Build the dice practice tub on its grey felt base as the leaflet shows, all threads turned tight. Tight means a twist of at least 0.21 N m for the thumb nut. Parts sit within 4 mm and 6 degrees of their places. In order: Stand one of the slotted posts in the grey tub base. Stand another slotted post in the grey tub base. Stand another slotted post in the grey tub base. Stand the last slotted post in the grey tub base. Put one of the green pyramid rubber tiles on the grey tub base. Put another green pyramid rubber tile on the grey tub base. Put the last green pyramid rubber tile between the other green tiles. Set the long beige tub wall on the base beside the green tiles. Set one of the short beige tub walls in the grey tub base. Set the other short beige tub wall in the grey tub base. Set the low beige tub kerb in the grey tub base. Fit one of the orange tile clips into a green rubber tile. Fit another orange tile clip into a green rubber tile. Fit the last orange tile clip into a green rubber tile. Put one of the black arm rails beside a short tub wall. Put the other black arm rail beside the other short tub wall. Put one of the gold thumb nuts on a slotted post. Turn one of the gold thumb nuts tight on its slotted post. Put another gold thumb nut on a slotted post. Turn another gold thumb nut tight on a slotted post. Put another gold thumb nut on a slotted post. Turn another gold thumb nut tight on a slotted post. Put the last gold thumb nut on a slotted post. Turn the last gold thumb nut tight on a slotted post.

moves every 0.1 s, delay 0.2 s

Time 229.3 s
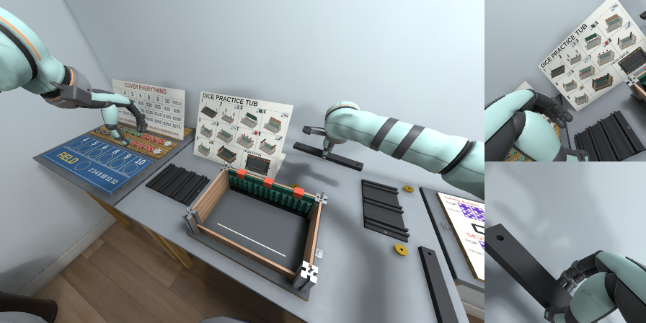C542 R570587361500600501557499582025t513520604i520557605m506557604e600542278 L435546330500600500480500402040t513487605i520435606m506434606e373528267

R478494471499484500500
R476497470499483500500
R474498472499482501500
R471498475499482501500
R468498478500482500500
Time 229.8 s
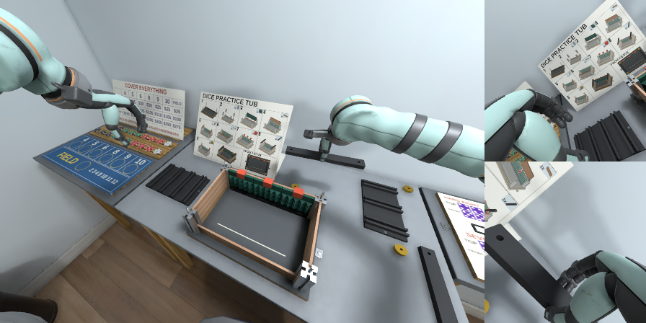C542 R559582347501600501532499595025t513520604i520557605m506557604e606540273 L435546330500600500480500402040t513487605i520435606m506434606e373528267

R467498482500482500500
R465498486499482501500
R463497489499482501500
R462497492500482500500
R461497495500482500500
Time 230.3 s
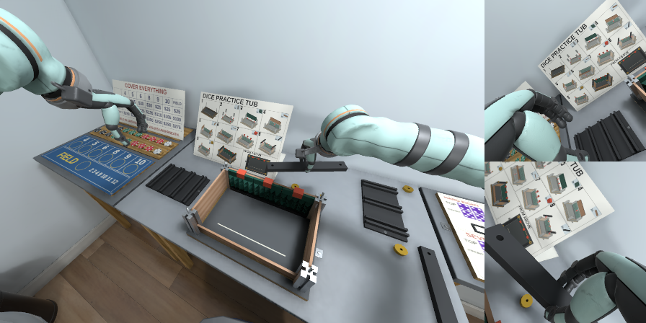C542 R540581338501600501498499600025t513520604i520557605m506557604e604542276 L435546331500600500480500402040t513487605i520435606m506434606e373528267

R460497496500482501500
R460496495500482501500
R461496495500482500500
R461497495500482500500
R461497495500482501500
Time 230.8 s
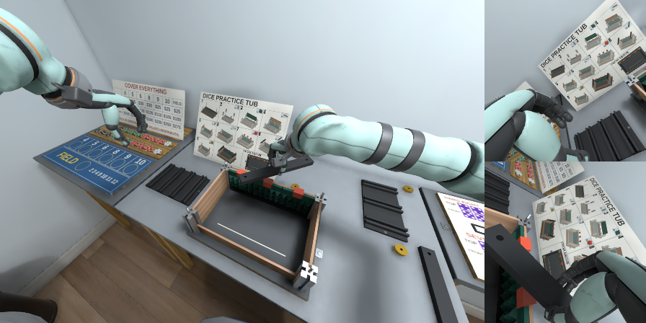C542 R520580336501600500467500594025t513520604i520557605m506557604e595544282 L435546331500600500480500402040t513487605i520435606m506434606e373528267

R461497496501483501500
R461497496501483501500
R461496495500482500500
R463496495500483500500
R467497496501485501500
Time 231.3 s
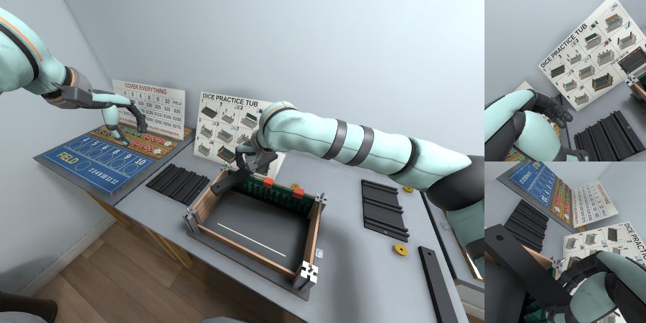C542 R498580335501600501437500578025t513520604i520557605m506557604e580547289 L435546330500600500480500402040t513487605i520435606m506434606e374528267

R472497496501487501500
R478497496500489500500
R482498497500491500500
R483499497501492501500
R483502497501493501500
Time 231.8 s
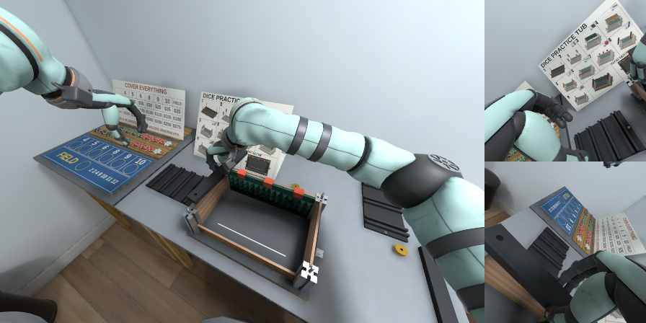C542 R479579333501600500417501556025t513520604i520557605m506557604e564548292 L435546330500600500480500402040t513487605i520435606m506434606e374528267

R484505497500493500500
R490507498500495500500
R496509498
R499505498501499501500
hold
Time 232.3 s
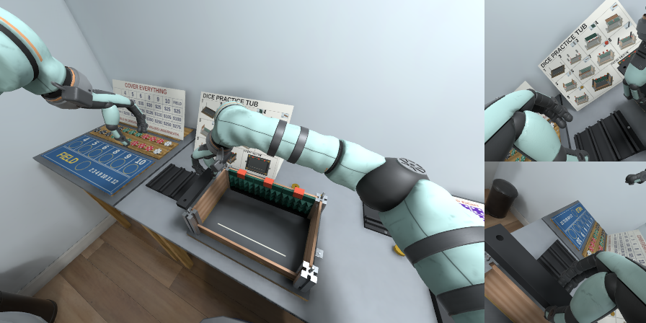C542 R471582332501600501411500546025t513520604i520557605m506557604e558552292 L435546330500600500480500402040t513487605i520435606m506434606e374528267

R501498499500500500500
hold
hold
R501502499499501499500
R501505499
